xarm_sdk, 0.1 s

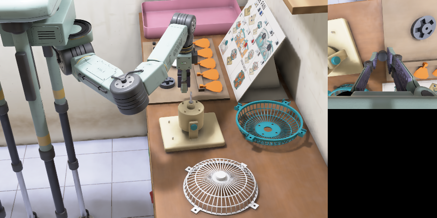R 593 28 84, 0 1 -100, 0 100 1, 24. Base. Camera 578 -1473 1084, -3 81 -59, 100 2 -3
arm.set_servo_cartesian([593.5, 28.3, 83.7, 179.6, 0.0, -179.8])
arm.set_gripper_position(169)
base.move(0.0, 0.0, 0.0)

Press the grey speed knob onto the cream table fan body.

arm.set_servo_cartesian([574.6, -23.1, 103.9, 179.8, -0.3, -179.9])
arm.set_gripper_position(3)
